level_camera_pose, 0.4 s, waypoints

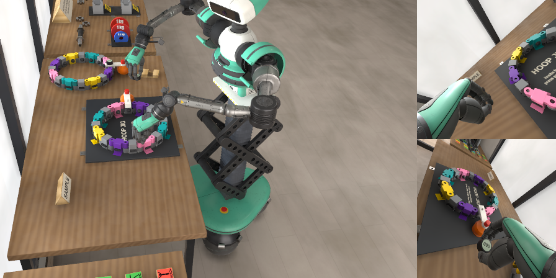R -265 1070 1831, 2 100 0, -44 1 -90, 25, tips 15 26 124, 24 65 125, 6 67 125, -10 42 56, -22 41 51. L -172 1036 1295, 0 100 -1, 99 0 14, 0, tips 16 -45 122, 24 -53 126, 5 -48 125, -10 -41 60, -22 -40 55. Base. Camera 1187, 5 62 79, 100 -8 0
R434768708502600500456501410025t500500500i500500500m500500500r500500500l500500500 L457759574500600499599500514000t500500500i500500500m500500500r500500500l500500500 B500500500

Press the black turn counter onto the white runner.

R431768687501600499418500443010t502519495i499492498m500491496r500501499 Lt499500501i500501499m500499501
